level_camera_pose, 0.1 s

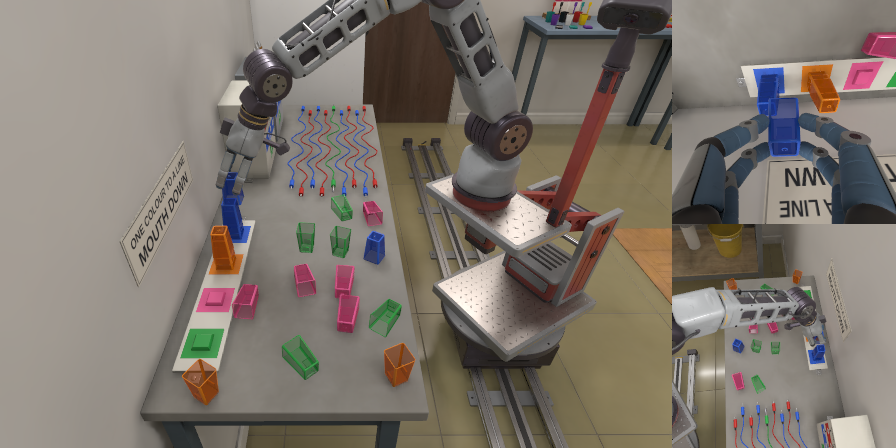R -232 493 802, -41 91 0, -3 -2 -100, 32, tips 18 -23 147, 18 24 147, -18 23 147, -18 -22 147. Base. Camera 680, 0 61 79, 100 0 0
R442623450459591500497498400032t500500500i500500500m500500500r500500500 B500500500

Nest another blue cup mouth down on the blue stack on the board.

R438625457457590500500500400017t500505499i500493498m500493498r500508498
